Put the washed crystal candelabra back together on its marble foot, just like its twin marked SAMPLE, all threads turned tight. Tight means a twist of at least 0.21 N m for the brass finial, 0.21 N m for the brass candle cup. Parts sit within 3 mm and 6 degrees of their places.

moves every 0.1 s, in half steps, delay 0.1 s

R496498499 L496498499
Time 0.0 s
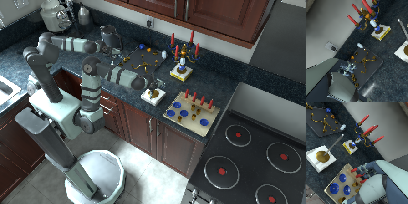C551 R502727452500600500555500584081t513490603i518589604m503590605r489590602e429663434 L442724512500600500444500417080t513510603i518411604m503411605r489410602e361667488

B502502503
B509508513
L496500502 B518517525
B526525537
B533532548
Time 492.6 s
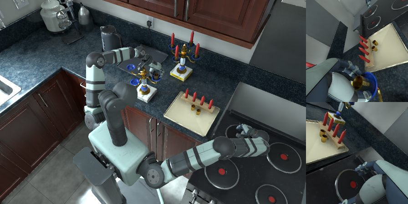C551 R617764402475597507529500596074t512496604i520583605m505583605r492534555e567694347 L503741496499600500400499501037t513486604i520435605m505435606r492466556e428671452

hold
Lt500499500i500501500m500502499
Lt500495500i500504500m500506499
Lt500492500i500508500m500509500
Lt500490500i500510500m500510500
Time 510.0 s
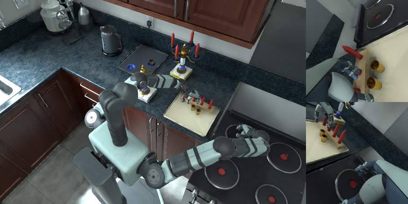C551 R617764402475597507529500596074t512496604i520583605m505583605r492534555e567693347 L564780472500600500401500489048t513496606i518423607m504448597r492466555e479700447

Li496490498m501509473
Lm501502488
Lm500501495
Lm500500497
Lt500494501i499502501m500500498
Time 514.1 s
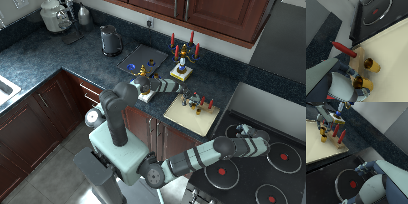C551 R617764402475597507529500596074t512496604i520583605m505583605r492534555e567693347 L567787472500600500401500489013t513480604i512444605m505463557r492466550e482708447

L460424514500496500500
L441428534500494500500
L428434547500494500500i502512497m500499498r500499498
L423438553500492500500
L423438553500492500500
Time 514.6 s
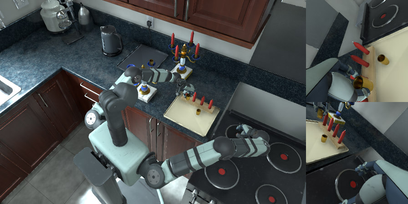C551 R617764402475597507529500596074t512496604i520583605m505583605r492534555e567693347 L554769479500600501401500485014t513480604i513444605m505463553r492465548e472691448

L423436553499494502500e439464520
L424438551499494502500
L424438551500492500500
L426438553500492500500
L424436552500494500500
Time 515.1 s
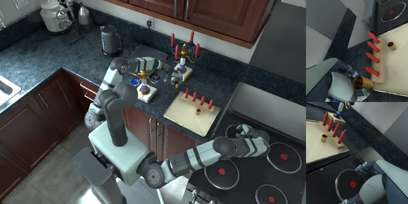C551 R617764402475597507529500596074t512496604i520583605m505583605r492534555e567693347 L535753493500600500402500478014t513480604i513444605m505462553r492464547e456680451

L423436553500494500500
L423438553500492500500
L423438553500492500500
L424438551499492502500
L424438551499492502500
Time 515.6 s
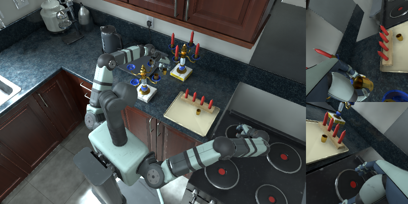C551 R617764402475597507529500596074t512496604i520583605m505583605r492534555e567694347 L515737507500600500404500472014t513480604i513444605m505462553r492464547e441674452

L424440551500492500500
L424446546500494500500
L420460541502494501500
L417474535502492501500
L413490527500492500500
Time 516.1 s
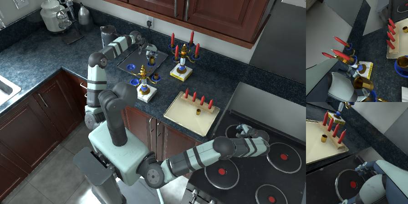C551 R617764402475597507529500596074t512496604i520583605m505583605r492534555e567694347 L495724520499600500406500466014t513480604i513444605m505462553r492464547e430673453

L409506519500492500500
L405526512500492500500
L404536507500494500500
L409540503500494500500
L421536502500494503500
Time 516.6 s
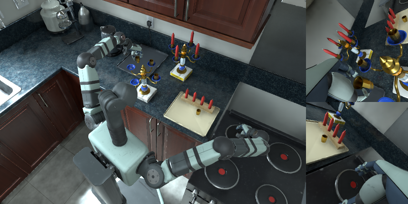C551 R617763402475597507529500596074t512496604i520583605m505583605r492534555e567694347 L471729524500600500409500460014t513480604i513444605m505462553r492464547e417672452

L442526501500496503500
L463516501500498500500
L483506499500498500500
hold
hold
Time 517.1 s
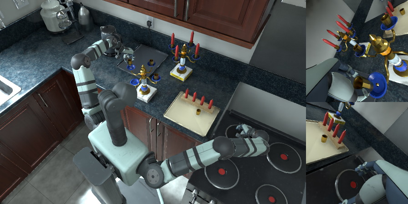C551 R617763402475597507529500596074t512496604i520583605m505583605r492534555e567694347 L460734525500600500410500457014t513480604i513444605m505462553r492464547e410672451

hold
hold
hold
L499498494
hold
hold
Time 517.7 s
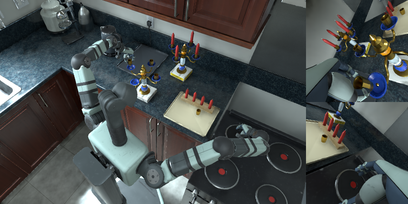C551 R617763402475597507529500596074t512496604i520583605m505583605r492534555e567694347 L460734525499600500410499457014t513480604i513444605m505462553r492464547e410672450

hold
L500502497
L499504494
L501506493
L501506493
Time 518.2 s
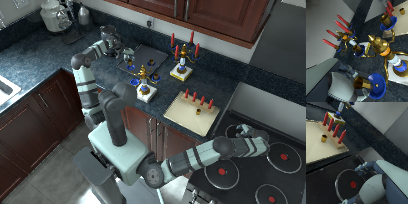C551 R617763402475597507529500596074t512496604i520583605m505583605r492534555e567694347 L461735524499600500410499457014t513480604i513444605m505462553r492464547e410672450

L501508493
L501508493
L502506491
L502506491
L501506493
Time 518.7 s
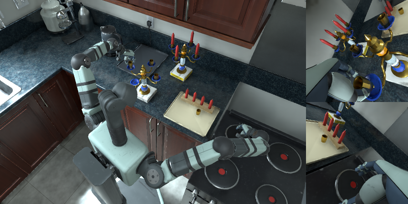C551 R617763402475597507529500596074t512496604i520583605m505583605r492534555e567694347 L461737523499600500410499457014t513480604i513444605m505462553r492464547e411671450

L498508496
L497508497
L497508497
L500508497
L500510497
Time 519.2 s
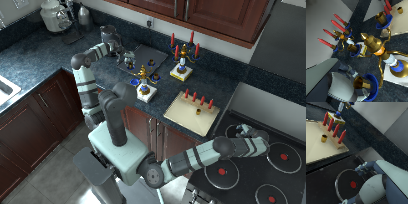C551 R617763402475597507529500596074t512496604i520583605m505583605r492534555e567694347 L462740522499600500410499457014t513480604i513444605m505462553r492464547e410672450

L498508496
L498498496
hold
hold
hold
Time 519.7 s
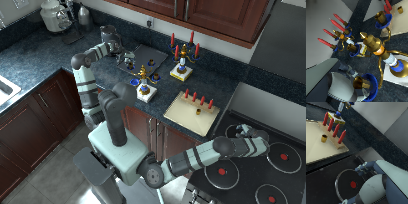C551 R617764402475597507529500596074t512496604i520583605m505583605r492534555e567694347 L462740523499600500410499457014t512480604i512444605m505462553r492464547e411672450

hold
hold
L498496496
L498492496
hold
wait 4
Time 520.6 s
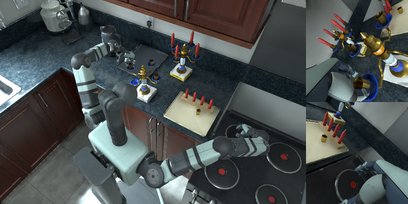C551 R617763402475597507529500596074t512496604i520583605m505583605r492534555e567694347 L462740523499600500410499457014t512479604i512444606m505462553r492464547e410672450

Lt501496499i501504499m500500501r500500501
Lt500504500i500496500m500500502
Lt500504500i500495500r500501502
Li499496500m500500502r500501502
Lt501502500m500500502
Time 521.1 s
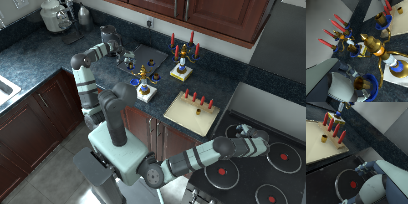C551 R617763402475597507529500596074t512496604i520583605m505583605r492534555e567694347 L462739522499600500410500457018t512482604i513440606m505462554r492465548e410671450

L498500499r500500502
Lt502499500i500501500m500500502
Lt501495500i501505500
Lt500490499i501511499r500500501
Lt500487498i502513498
Lt497489498i501511498m500500501
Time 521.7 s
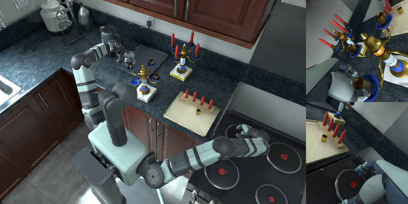C551 R617763402475597507529500596074t512496604i520583605m505583605r492534555e567694347 L462740522499600500410499457015t514480604i513442606m505462557r492465551e411672450

hold
Lt497490498i503511497
Lt496489498i504512497
Lt496488498i505512497
Lt496486498i504512497r500500501
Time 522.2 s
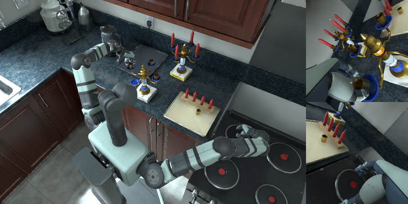C551 R617763402475597507529500596074t512496604i520583605m505583605r492534555e567694347 L462739522499600500410499457014t509480604i515444606m505462558r492465551e411672450

Lt497485498i504512497
Lt498484498i502513497
hold
Lt496497500i503501500
Lt495500500i504498500
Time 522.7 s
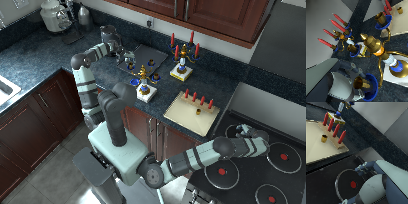C551 R617763402475597507529500596074t512496604i520583605m505583605r492534555e567694347 L461740522499600500410499457007t500475605i524450606m505462558r492465552e411672450

Li504496500
Lt501503499i500494500
Lt508506500i492492500
Lt515508500i486493500
Lt515506500i486495500
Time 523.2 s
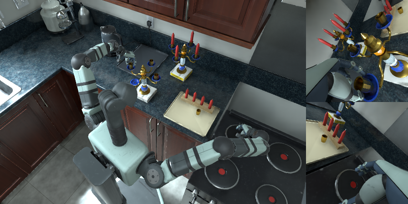C551 R617764402475597507529500596074t512496604i520583605m505583605r492534555e567694347 L462740523499600500410499457013t499478605i525444606m505462558r492465552e411672450

Lt510500499i492501500
Lt504493498i497508499
Lt501488498i501513498
Lt498489498i502512498
hold
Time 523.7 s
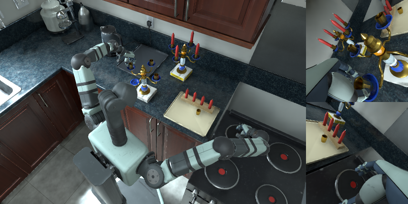C551 R617763402475597507529500596074t512496604i520583605m505583605r492534555e567694347 L462740522499600500410499457014t513480604i512443606m505462558r492465552e411672450

Lt497489498i502511497
Lt496489498i503511497
Lt496488498i505512497
Lt496487498i505512497
Lt496485498i504513497
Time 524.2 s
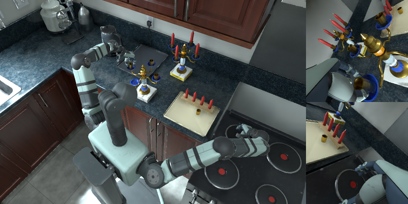C551 R617763402475597507529500596074t512496604i520583605m505583605r492534555e567694347 L462740522499600500410499457013t509479604i516444606m505462558r492465552e411672450

Li502513497
Lt499485499i500513497
Lt496496500i503502500
Lt496499500i504499500
Lt496500500i504497500
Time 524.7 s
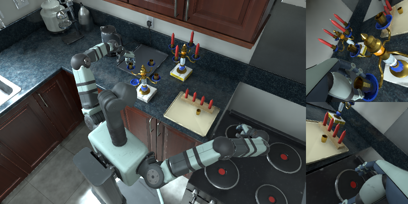C551 R617763402475597507529500596074t512496604i520583605m505583605r492534555e567694347 L462739522499600500410499457006t499475605i525450606m505462558r492465552e411672450

Lt499502500i501496500
Lt506505500i495493500
Lt513507500i488492500
Lt516507500i485494500
Lt512503499i489499499
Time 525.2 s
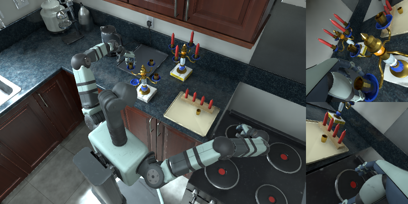C551 R617764402475597507529500596074t512496604i520583605m505583605r492534555e567694347 L462740522499600500410499457015t502480605i522442606m505462558r492465552e411672450

Lt507496499i496505499
Lt502489498i500511498
Lt501487498i502513498
Lt498489498
Lt497490498
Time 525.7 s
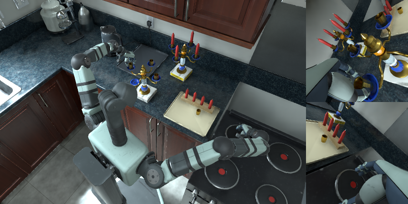C551 R617763402475597507529500596074t512496604i520583605m505583605r492534555e567694347 L462740522499600500410499457014t513479604i513443605m505462558r492465552e411672450

Lt496489498i503511497
Lt495488498i504511497
Lt495487498i505512497
Lt496486498i504512497
Lt497485498i503513497
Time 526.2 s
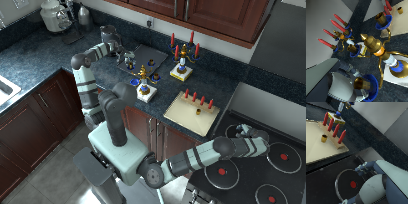C551 R617763402475597507529500596074t512496604i520583605m505583605r492534555e567694347 L462740522499600500410499457013t508479605i518445606m505462558r492465552e411672450

Lt498485498i501513497
Lt500485498
Lt495497499i503500500
Lt494500499i504497500
Lt496501500i504496500
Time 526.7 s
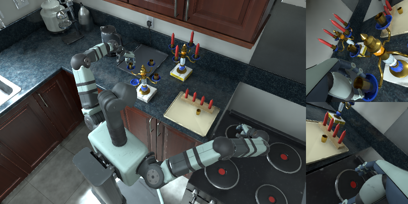C551 R617763402475597507529500596074t512496604i520583605m505583605r492534555e567694347 L461739522499600500410499457006t499475605i525450606m505462558r492465552e411672450

Lt502505500i498494500
Lt511507500i491492500
Lt516507500i485493500
Lt514504499i487497500
Lt508498499i493503499
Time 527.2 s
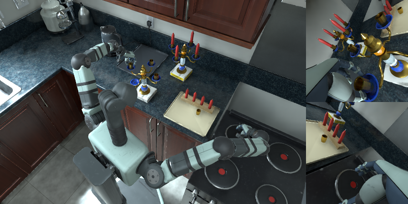C551 R617763402475597507529500596074t512496604i520583605m505583605r492534555e567694347 L462740522499600500410499457017t505481605i519440606m505462558r492465552e411672450

Lt504492499i499509499
Lt501488498i501512498
Lt498489498i501511498
hold
Lt497489498i503511498
Lt497488498i504511497
